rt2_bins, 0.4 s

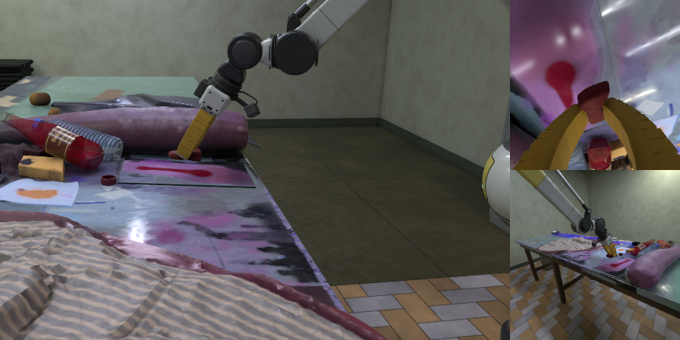R 723 366 64, 45 23 -86, -45 90 0, 20. Camera -26 1217 373, 53 -80 -29, -83 -56 3

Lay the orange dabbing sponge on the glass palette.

0 158 101 103 128 128 128 212
